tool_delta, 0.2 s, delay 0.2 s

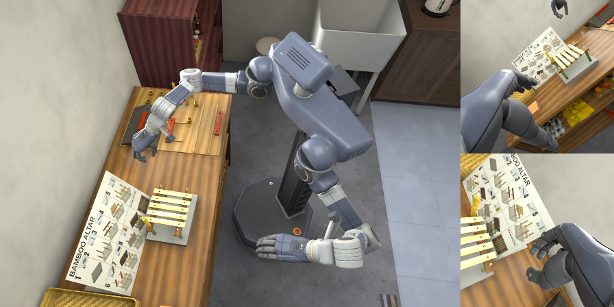R -327 1056 645, -1 100 0, -86 -1 -51, 22, tips 15 28 124, 24 65 126, 6 65 125, -10 41 65, -22 39 60. L 148 979 262, -23 97 7, 94 24 -25, 96, tips 15 12 123, 21 -106 124, 4 -106 125, -13 -107 122, -28 -104 102. Base. Camera 1374, 0 85 53, 100 0 0

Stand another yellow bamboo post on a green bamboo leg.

R410448510501501507499t500500500i500500499m500500500r500499500l500500499 L500500500500500500500
